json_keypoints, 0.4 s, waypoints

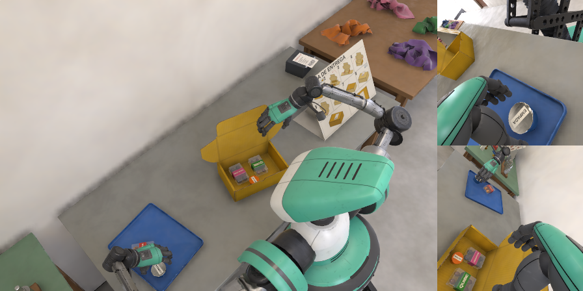R 404 -222 317, 24 4 -97, 34 93 13, 73, tips 15 2 124, 21 91 125, 4 91 126, -13 91 122, -27 93 108. L 425 385 57, 9 -2 -100, 33 94 1, 79, tips 15 0 125, 21 -94 126, 4 -94 125, -13 -94 122, -28 -95 107. Base. Camera -154 502 1378, 48 -39 -78, -70 -71 -7
{"right": {"points": [375.8, -227.5, 433.8, 388.5, -265.7, 311.5, 420.2, -178.8, 323.2], "thumb": [14.8, 2.5, 124.2], "index": [20.9, 90.7, 125.2], "middle": [3.9, 90.7, 125.5], "ring": [-12.6, 91.3, 121.7], "little": [-27.3, 92.9, 107.8]}, "left": {"points": [414.7, 387.8, 176.9, 441.4, 431.4, 57.7, 408.6, 338.4, 57.1], "thumb": [14.7, -0.1, 124.5], "index": [21.0, -93.6, 125.6], "middle": [3.9, -93.6, 125.2], "ring": [-12.9, -94.3, 121.7], "little": [-28.0, -94.8, 107.1]}, "base": [0.0, 0.0, 0.000]}

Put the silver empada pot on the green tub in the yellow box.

{"right": {"points": [375.6, -228.5, 433.9, 388.4, -266.3, 311.5, 419.8, -179.3, 323.4], "thumb": [14.9, 2.6, 124.3], "index": [20.9, 90.9, 125.1], "middle": [3.9, 90.8, 125.5], "ring": [-12.6, 91.4, 121.7], "little": [-27.4, 92.2, 108.2]}, "left": {"points": [413.9, 387.3, 148.2, 441.0, 431.0, 29.1, 408.1, 338.0, 28.3], "thumb": [14.8, -1.4, 124.5], "index": [21.0, -93.4, 125.6], "middle": [4.0, -93.4, 125.2], "ring": [-12.8, -93.9, 121.7], "little": [-27.9, -94.7, 107.3]}}
